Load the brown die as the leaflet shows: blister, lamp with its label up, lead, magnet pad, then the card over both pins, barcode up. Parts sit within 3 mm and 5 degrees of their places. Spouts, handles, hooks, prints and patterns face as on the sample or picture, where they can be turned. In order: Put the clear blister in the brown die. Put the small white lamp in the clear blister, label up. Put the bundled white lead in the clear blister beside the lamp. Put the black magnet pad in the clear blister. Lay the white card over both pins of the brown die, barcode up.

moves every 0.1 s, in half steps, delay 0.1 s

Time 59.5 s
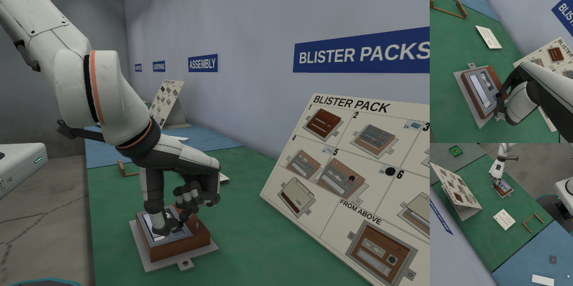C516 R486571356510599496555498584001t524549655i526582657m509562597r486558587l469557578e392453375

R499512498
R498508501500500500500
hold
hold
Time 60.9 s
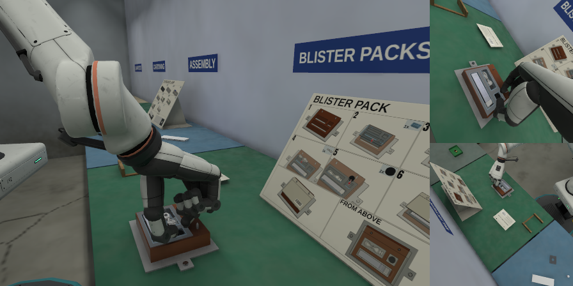C516 R486574355509599496554498584010t524544655i525588657m509562599r486558589l469557580e393455375

Rm500500503r500500503l501499504
Rm500500503r500500503
Rm499500503r500500503
Rm499500503r500499502
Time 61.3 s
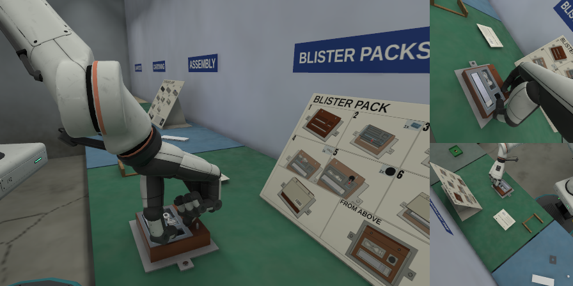C516 R486574355509599496554498584011t524543655i525590657m509561603r486558593l470555584e393455375

Rm500500503
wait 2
R499482503t500495500i499505500
R499462504t499489501i498511499
R500434513500502500500t496485508i497515508
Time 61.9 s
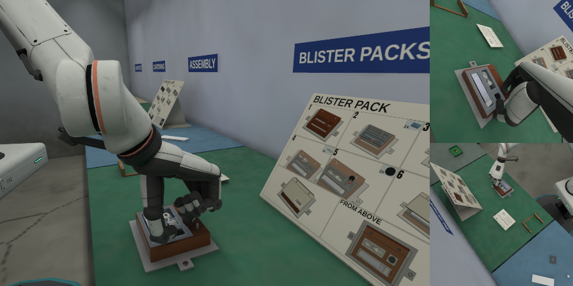C516 R486572356509599496554498584014t524541655i524592657m509561605r486557594l470556584e392453376

R500420527501504502500t496486515i498517518
R503430556503508503500t499486518i499512518
R505456580504514505500t503485513i500515512
R504478597504516505500t501481507i500515504
